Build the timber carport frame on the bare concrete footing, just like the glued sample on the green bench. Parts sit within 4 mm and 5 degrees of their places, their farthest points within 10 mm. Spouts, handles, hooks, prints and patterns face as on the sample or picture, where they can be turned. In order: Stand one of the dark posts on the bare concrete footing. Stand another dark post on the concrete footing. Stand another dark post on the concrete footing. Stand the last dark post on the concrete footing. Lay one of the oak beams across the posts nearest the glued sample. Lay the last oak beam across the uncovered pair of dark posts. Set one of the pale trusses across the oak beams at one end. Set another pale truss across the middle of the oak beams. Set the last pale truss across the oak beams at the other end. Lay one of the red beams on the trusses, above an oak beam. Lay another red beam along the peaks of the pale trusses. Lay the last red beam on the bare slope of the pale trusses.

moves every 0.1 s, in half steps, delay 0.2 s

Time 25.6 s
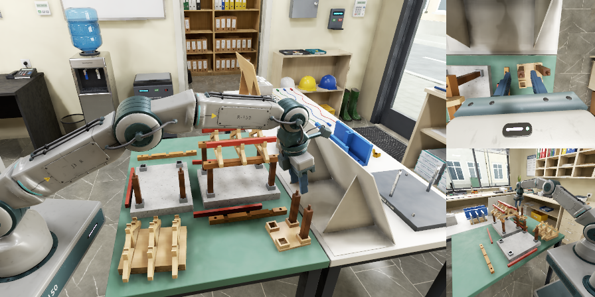C529 R554620406524597506526500403042e454561383

R498510499
R497518501
R497532501502500501500
R497542501
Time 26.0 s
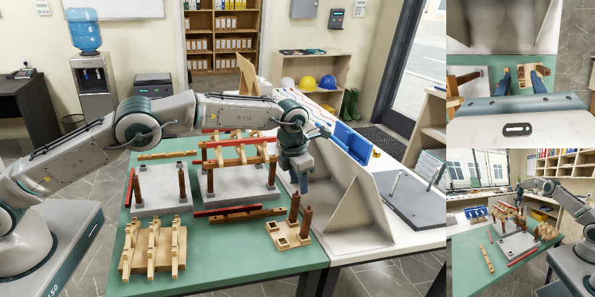C529 R554621406524597506526500403042e454561383

R498544499
R500538500
R500530500
R500522500
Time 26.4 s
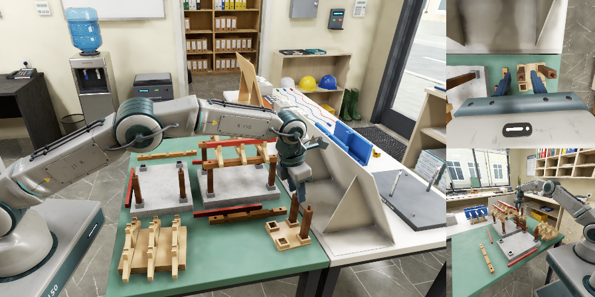C529 R554629406524597507526501403042e455561383

R501514498
hold
R500502500
R499500502500500500460
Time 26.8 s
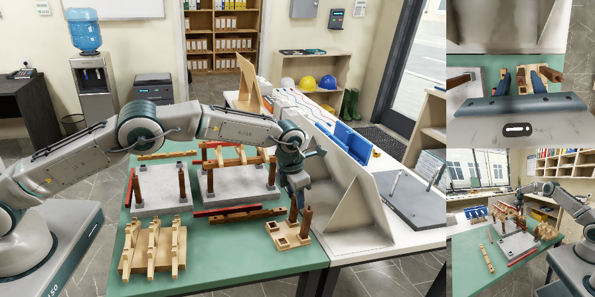C529 R554634406524597507526501403042e455563383

R500500500500500500460
R500500500500500500463
hold
hold
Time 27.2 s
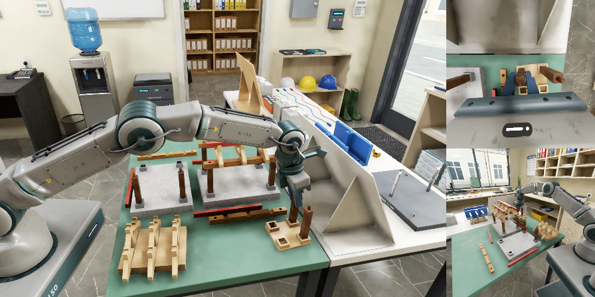C529 R554635406524597507526501403017e455563383

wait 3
R498486499
R498472499
R498452499
R496438500
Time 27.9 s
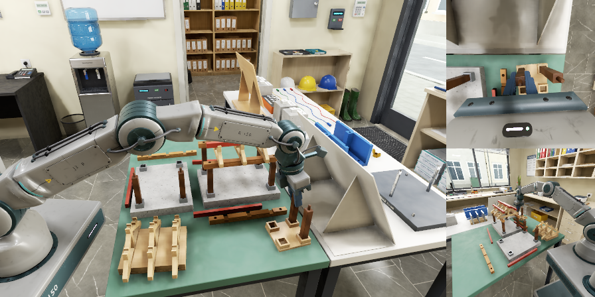C529 R554634406524597507526501403017e455563383

R485430498
R474430496
R463432496
R453436498
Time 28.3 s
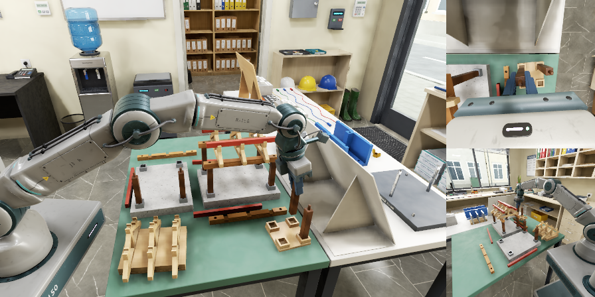C529 R552622406524597507526501403017e453558383

R441438498500502500500
R429442498
R417446499
R406448502
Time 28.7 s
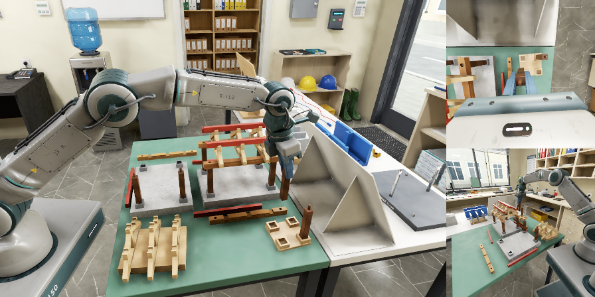C529 R542608405524597507525501403017e443543381

R397452509499502502500
R392458517
R391464526
R389468534502502501500
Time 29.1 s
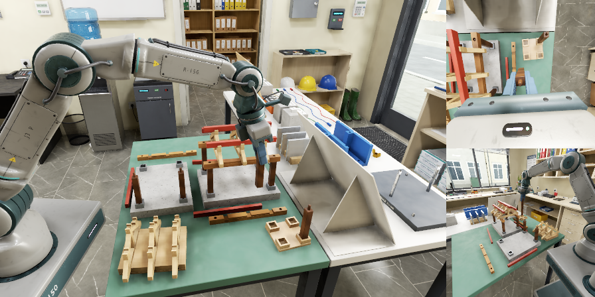C529 R522597406525597507524500403017e424526379

R392472545
R396478554499502502500
R401484565499502502500
R407488575
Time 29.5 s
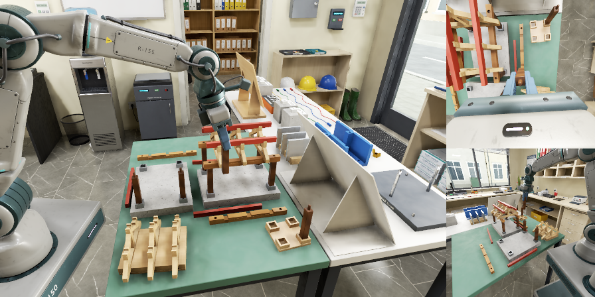C529 R499590413525597507523501403017e404516379

R415490585502502501500
R424496592501504503500
R434502600
R443508604500502500500
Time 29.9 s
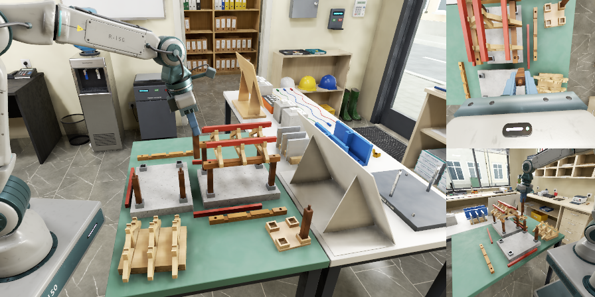C529 R478587429525597506521501402017e391512380

R452516601
R461522598
R470530594500502500500
R475536590
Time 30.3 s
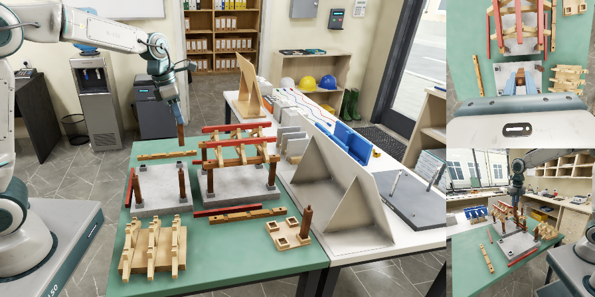C529 R465588451524597505520500402017e392513386

R481544579
R485550568
R490558557
R492562544
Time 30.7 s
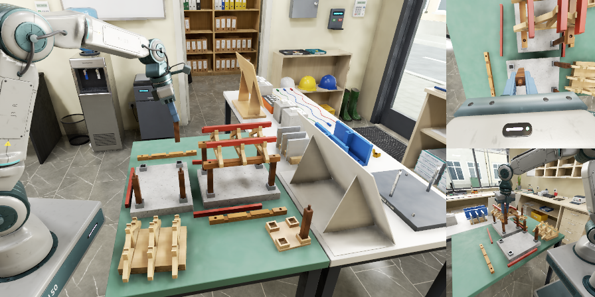C529 R460596470524597505519500402017e399518396

R495560527
R498554515
R499544506
R498532503
